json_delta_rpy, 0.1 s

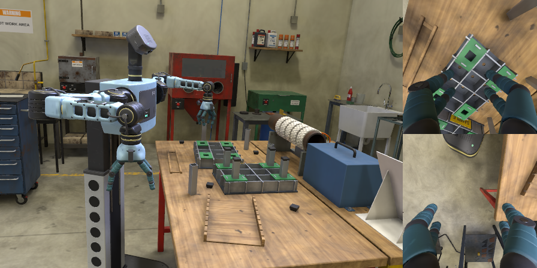R 273 -508 213, 0 0 -100, 91 41 0, 112, tips 19 -64 131, 19 64 131, -19 64 131, -19 -64 131. L 285 520 198, 0 -1 -100, 56 83 -1, 54, tips 18 35 131, 19 -35 131, -19 -35 131, -19 35 131. Base. Camera 669 -1337 619, -21 94 -25, 97 23 6

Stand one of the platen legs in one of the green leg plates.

{"left": {"position": {"x": -6.7, "y": 22.4, "z": 0.1}, "grip": 0.37, "thumb": {"thumb_x": 0.0, "thumb_y": 1.9, "thumb_z": 0.2}, "index": {"index_x": 0.0, "index_y": -5.9, "index_z": 1.0}, "middle": {"middle_x": 0.0, "middle_y": -5.9, "middle_z": 1.0}, "ring": {"ring_x": 0.0, "ring_y": 7.0, "ring_z": 1.0}}}
